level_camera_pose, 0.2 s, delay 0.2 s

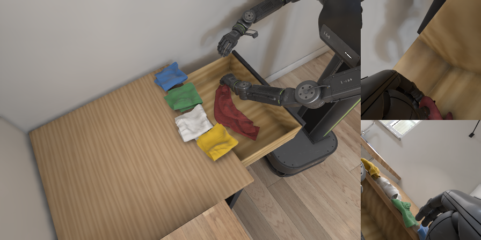R 142 915 865, -45 76 -47, -44 -64 -62, 34, tips 12 16 105, 18 62 105, 3 62 105, -10 63 102, -23 64 92. L 158 1093 821, -25 92 31, 31 38 -87, 0, tips 14 -39 102, 17 -51 105, 3 -47 105, -10 -44 102, -23 -46 92. Base. Camera 1802, -8 87 48, 100 9 0
R535729466455576453456436438034t500500500i500500500m500500500r500500500l500500500 L539773455475592531531538413000t500500500i500500500m500500500r500500500l500500500 B500500500

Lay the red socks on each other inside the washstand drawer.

Rm500499500l500499500 L539773455475592531531538413042t498527503i500485500m500482501r500478500l500482500
